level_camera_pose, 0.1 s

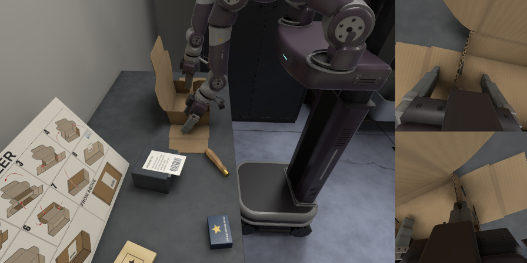R -45 550 953, -15 99 0, 24 4 97, 5. L -50 584 729, -53 85 0, -1 0 100, 94. Base. Camera 604, 0 66 75, 100 0 0
R489638488485599500524504597005 L488646432447585500499500600094 B500500500

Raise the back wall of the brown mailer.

R489641489488599498524505597004 L489649432447585499498500600094
